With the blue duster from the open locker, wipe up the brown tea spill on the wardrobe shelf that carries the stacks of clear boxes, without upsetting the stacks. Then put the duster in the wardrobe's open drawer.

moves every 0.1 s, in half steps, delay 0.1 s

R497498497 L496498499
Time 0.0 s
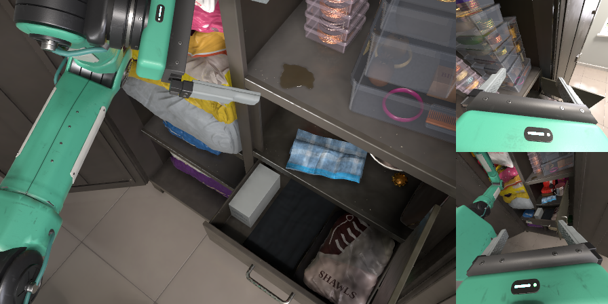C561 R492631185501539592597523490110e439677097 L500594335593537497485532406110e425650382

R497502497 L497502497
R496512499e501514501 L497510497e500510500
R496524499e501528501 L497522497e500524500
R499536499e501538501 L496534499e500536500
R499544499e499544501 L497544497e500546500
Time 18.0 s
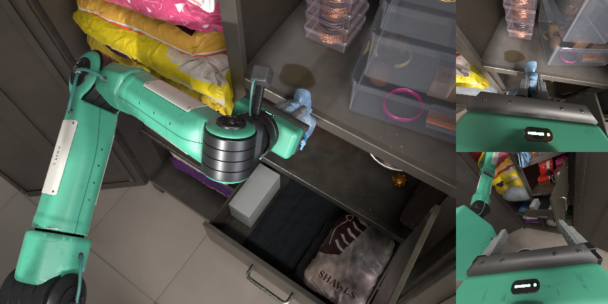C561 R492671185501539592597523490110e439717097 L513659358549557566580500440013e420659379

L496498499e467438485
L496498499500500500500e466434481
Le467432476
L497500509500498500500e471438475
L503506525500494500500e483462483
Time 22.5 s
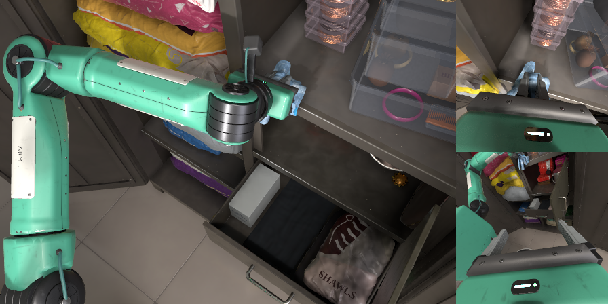C561 R492671185501539592597523490110e440717097 L510666375540557571587500451013e403642375

L521486412500514500500
L522488415500514500500
L517490428500512500500
L512492448500510500500
L505494469
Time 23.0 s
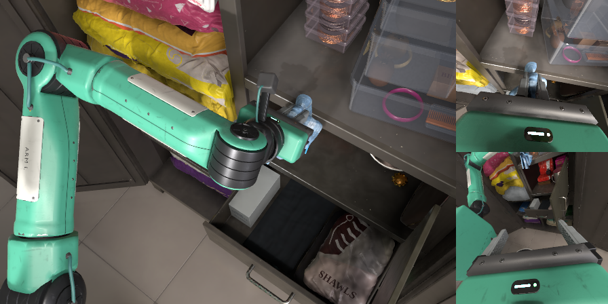C561 R492671185501539592597523490110e440717097 L515664355547557567581501442013e412637371

L500496489499504499500
hold
L497498500
hold
hold
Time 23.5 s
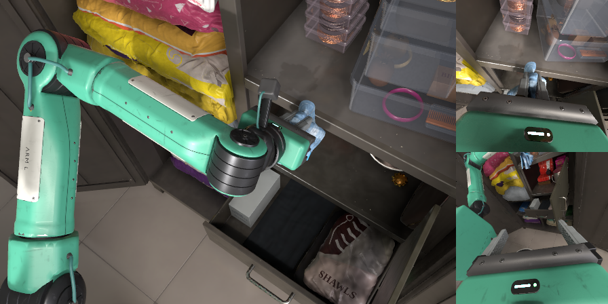C561 R492671185501539592597523490110e440717097 L516663354549558566580500441013e412636371

hold
hold
hold
hold
hold
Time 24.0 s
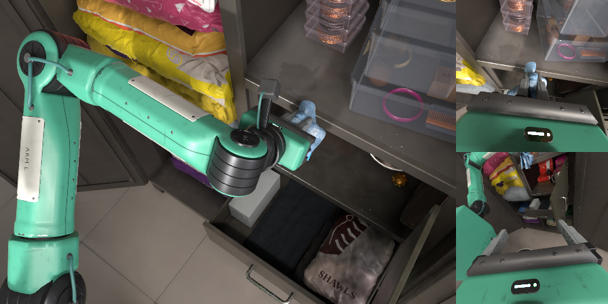C561 R492671185501539592597523490110e440717097 L516663354549558566581500441013e412636371

hold
hold
hold
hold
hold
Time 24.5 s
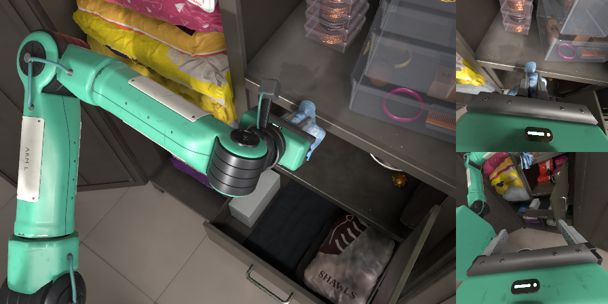C561 R492671185501539592597523490110e440717097 L516663354549558566581500441013e412636371

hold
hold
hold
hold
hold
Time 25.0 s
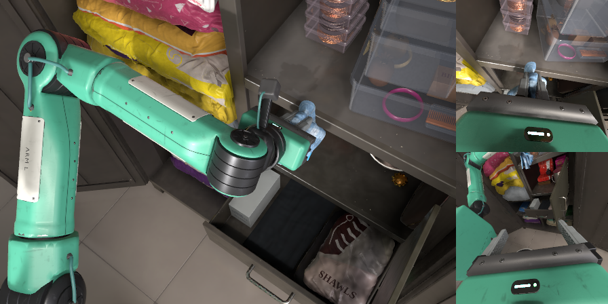C561 R492671185501539592597523490110e440717097 L516663354549558566581500441013e412636371

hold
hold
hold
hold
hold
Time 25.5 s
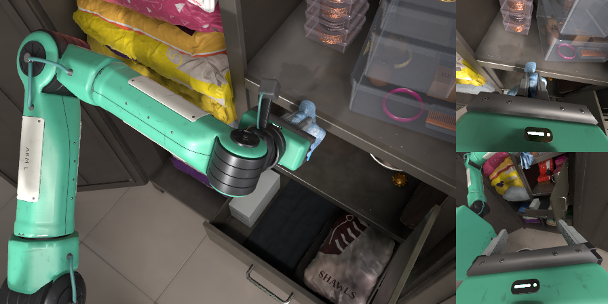C561 R492671185501539592597523490110e440717097 L516663354549558566581500441013e412636371

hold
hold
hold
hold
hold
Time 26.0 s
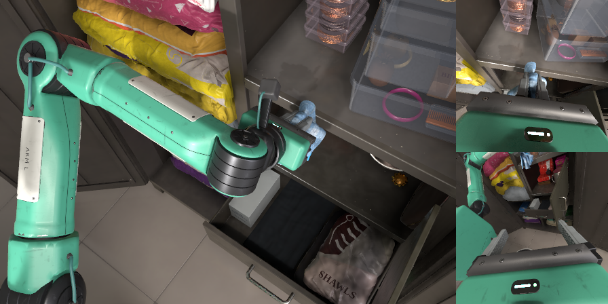C561 R492671185501539592597523490110e440717097 L516663354549558566581500441013e412636371

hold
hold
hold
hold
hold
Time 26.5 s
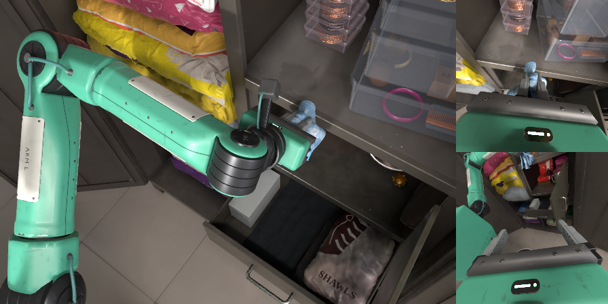C561 R492671185501539592597523490110e440717097 L516663354549558566581500441013e412636371

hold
L494516497500502500500
L494538497497504503500
L493562496496504504500
L493582496494504506500
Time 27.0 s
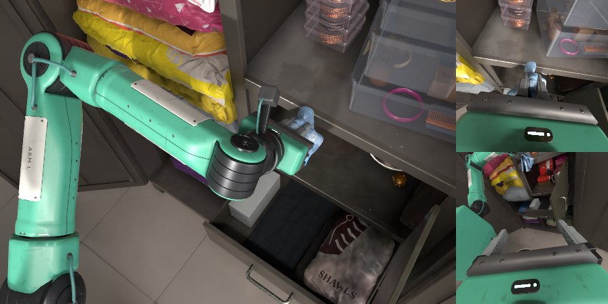C561 R492671185501539592597523490110e440717097 L515672354549560564580500439013e413641373

L493598493492506506500
L493606493490506507500e510544518
L491608494492506509500
L490606493492506509500
L490606493490506507500
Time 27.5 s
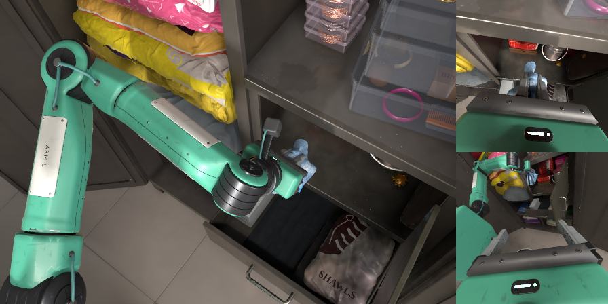C561 R492671185501539592597523490110e440717097 L514701352547567557577500436013e415653378

L490608496490506507500
L490608496492506509500
L491608494492506509500
L491606494490506507500e521530504
L491604494490506507500e521532504
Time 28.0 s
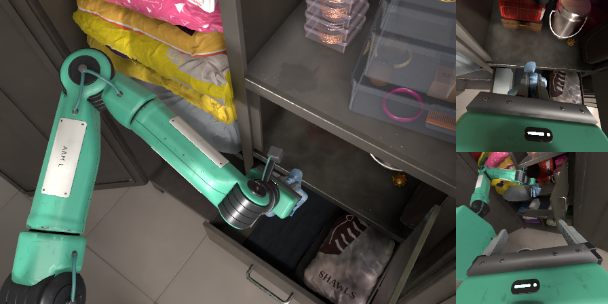C561 R492671185501539592597523490110e440717097 L513731351545575548573500432013e418661380

L493604496492506509500e527546504
L496604499492504509500
L499602501492502509500
L499598504492502509500
L499594504492502509500
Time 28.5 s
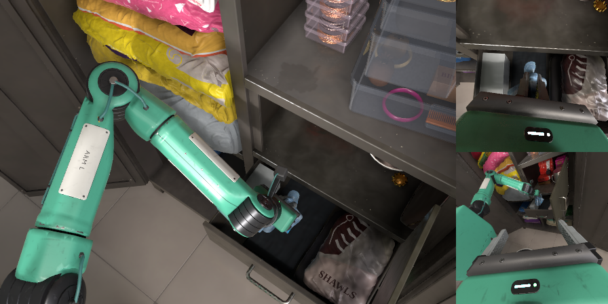C561 R492671185501539592597523490110e439717097 L513760351539583541571500430013e424675381

L500588503492500506500
L500582503494500503500
L500574503497500503500
L500568503497502503500
L500562503
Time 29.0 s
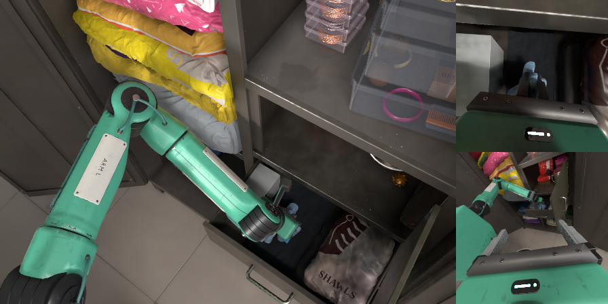C561 R492671185501539592597523490110e439717097 L513783352535586536572500430013e427691381

L499548501
L499532501500500500500
L499516501
hold
hold
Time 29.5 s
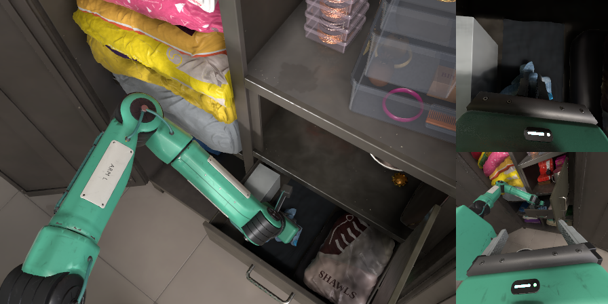C561 R492671185501539592597523490110e439717097 L514791353535586536572500430013e428697381

L497498497500502500540
L499498499500502500540
L497498500500500500540
L497498500500500500525
hold
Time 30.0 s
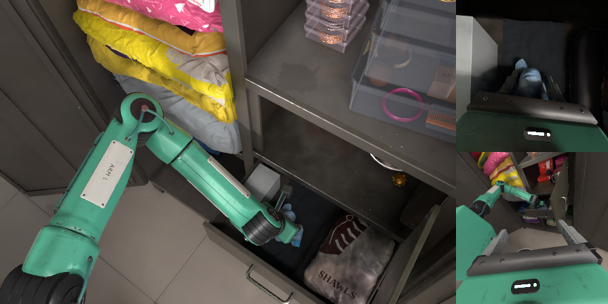C561 R492671185501539592597523490110e439717097 L513792353535587536571500430064e428697381

L499496499
hold
hold
L499496499
L499484499
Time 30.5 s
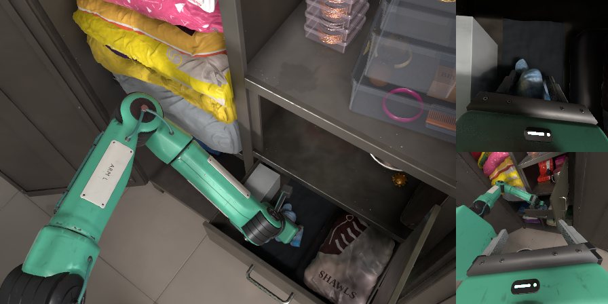C561 R492671185501539592597523490110e439717097 L514791353535587536571500430064e428697381

L497466497
L494446494
L494432492
L494420492503500497500
L494416492506502494500
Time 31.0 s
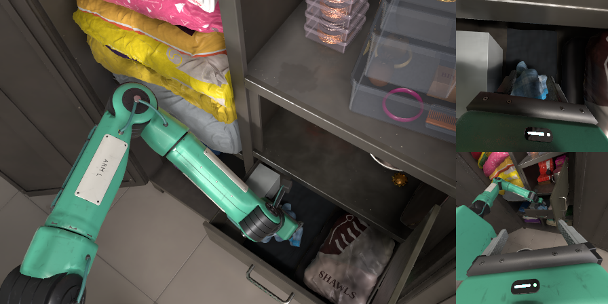C561 R492671185501539592597523490110e439717097 L513777351536586536571500430064e427686381

L494410492508502491500
L494406492511504489500
L494402492515506484500
L494398489520506480500
L494404489520506480500
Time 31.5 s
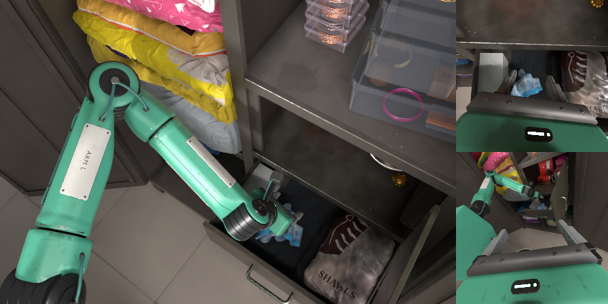C561 R492671185501539592597523490110e439717097 L511751349548575545568500427064e422668381

L496416490517506483500
L496436493513506487500
L497456494510504490500
L497476497
hold
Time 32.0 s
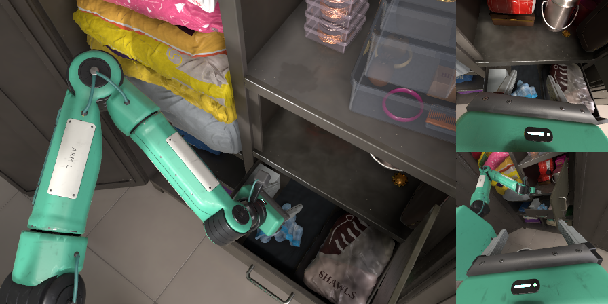C561 R492671185501539592597523490110e439717097 L511736348558564550565500424064e419660380

hold
hold
hold
hold
hold
